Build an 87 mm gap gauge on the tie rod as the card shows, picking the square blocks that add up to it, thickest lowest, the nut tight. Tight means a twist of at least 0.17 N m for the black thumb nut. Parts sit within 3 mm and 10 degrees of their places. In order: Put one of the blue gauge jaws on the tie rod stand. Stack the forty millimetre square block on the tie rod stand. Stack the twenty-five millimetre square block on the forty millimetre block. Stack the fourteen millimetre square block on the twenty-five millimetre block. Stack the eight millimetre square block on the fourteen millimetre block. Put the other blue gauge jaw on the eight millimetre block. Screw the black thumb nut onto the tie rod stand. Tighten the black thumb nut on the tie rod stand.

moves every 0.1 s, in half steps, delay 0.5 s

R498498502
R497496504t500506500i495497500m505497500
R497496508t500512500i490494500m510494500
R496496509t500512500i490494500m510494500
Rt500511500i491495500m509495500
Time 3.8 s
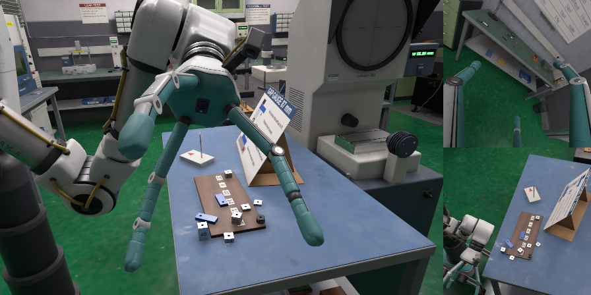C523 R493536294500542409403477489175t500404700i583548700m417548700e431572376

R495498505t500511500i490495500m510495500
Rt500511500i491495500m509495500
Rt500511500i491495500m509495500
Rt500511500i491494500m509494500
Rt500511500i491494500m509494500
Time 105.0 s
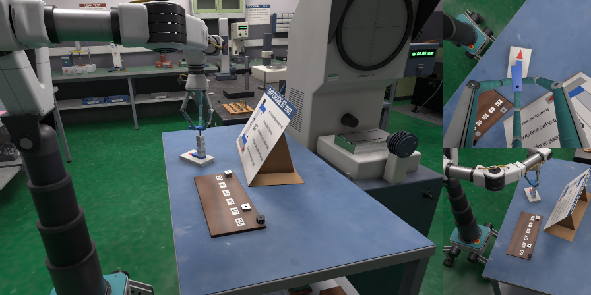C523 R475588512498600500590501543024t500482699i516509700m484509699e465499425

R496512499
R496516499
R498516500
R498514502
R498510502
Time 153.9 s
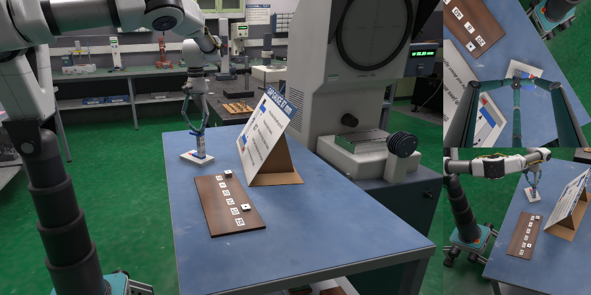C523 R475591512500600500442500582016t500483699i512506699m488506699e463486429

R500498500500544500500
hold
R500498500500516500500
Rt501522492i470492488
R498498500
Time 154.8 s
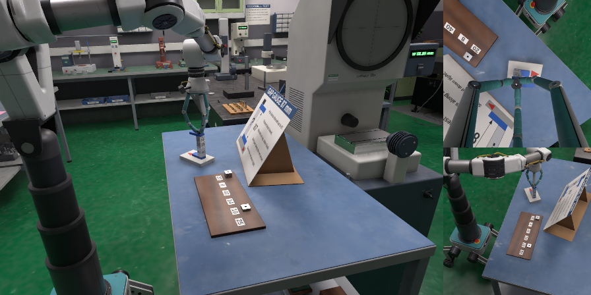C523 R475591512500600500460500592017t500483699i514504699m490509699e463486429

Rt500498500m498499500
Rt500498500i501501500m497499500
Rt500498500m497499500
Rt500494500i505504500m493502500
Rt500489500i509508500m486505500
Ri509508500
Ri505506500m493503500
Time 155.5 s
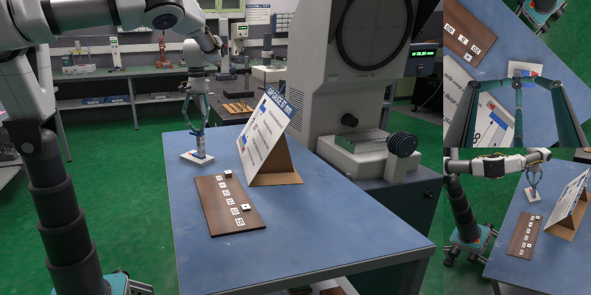C523 R475590512500600500461500592021t500481699i516505700m489511699e463485429

hold
hold
hold
hold
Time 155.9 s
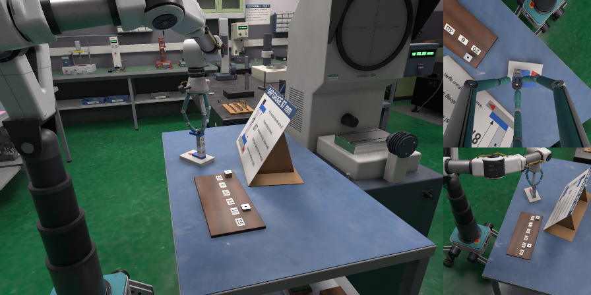C523 R475591512500600500461500592044t500471700i524512700m475515699e463485429

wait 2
R498496502
R498486502
R498470502
R496444497500500498500
R494424487503498496500
R491422460506490487500
R491434429512484480500t500497500i502501500m498501500
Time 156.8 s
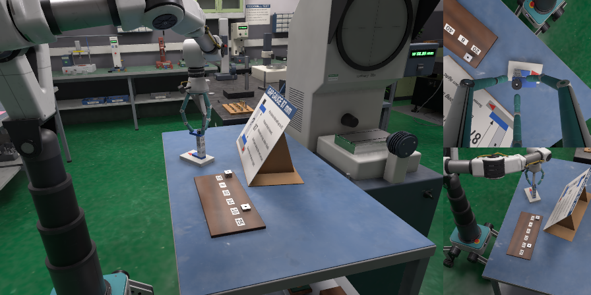C523 R475590512500600500461500592048t500470700i526515700m474515699e463485429

R489450406515478474500t500492500i507504500m493504500
R486460396518476471500t500491500i509505500m492505500
R485468396518476471500m494503500
R484472397516476470500i503502500e478440378
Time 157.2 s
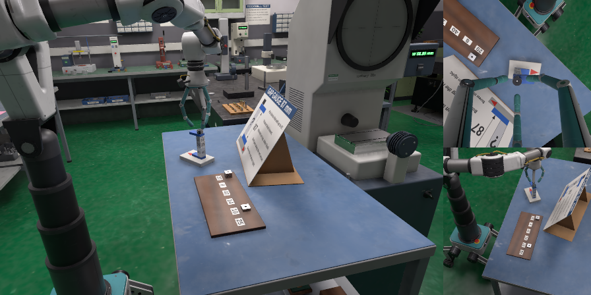C523 R475580510503600502459499591048t500470700i526515700m474515699e463478424

R485474404514478470500
R487476416511480474500
R487482437508486479500
R491486458504490487500
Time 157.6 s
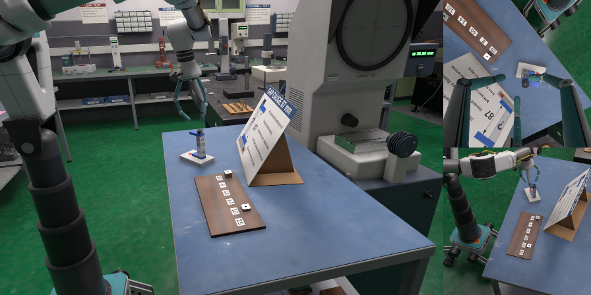C523 R475573496516598512449498586064t500461700i533519700m467520699e462465403

R494492479501494492500
R498496491
hold
hold
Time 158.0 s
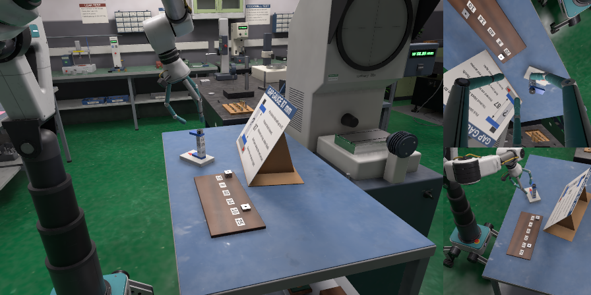C523 R474568480530592523438501579067t500460700i535520700m466520699e458457386

hold
hold
hold
hold
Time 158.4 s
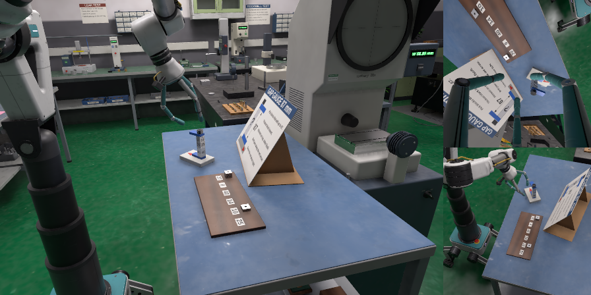C523 R474567476534590526436502577067t500460700i535520700m466520699e457456382

hold
hold
hold
hold
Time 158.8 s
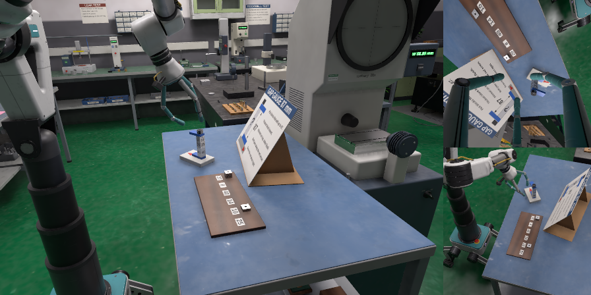C523 R474567476534591525436503577067t500460700i535520700m466520699e457456382

hold
hold
hold
hold
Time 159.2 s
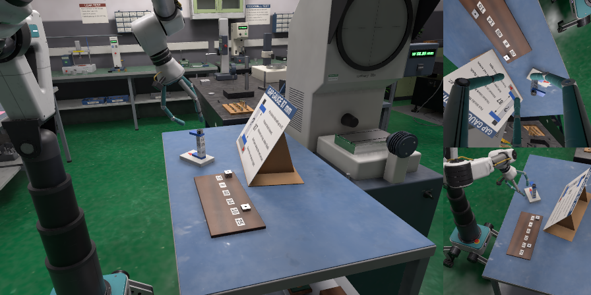C523 R474567476534591525436503577067t500460700i535520700m466520699e457456382

done
